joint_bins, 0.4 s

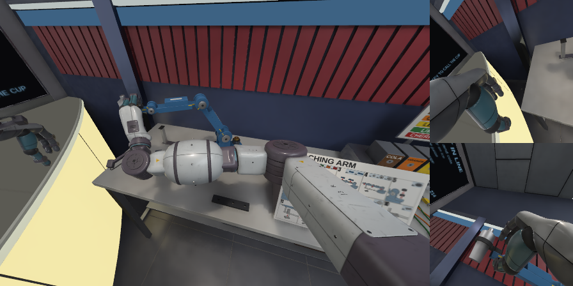R joints 92 2 -93 99 -45 -81 94, 700 347 1217, 94 30 -19, 18 6 98, 48, tips 22 24 153, 30 92 154, 6 92 154. L joints 126 101 -100 117 62 -71 50, 540 641 1114, 0 0 -100, -86 -51 0, 58, tips 21 -19 153, 30 -97 155, 5 -98 154. Torso joints 503. Base. Head 3 39. Camera 186 5 1483, 78 4 -63, 5 -100 0

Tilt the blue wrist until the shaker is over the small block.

128 127 129 122 128 132 131 102 128 128 128 128 128 128 128 128 128 128 128 128 128 128 128 128 124 128 128 128 128 128 128 128 128 128 128 128 128 128 128 128
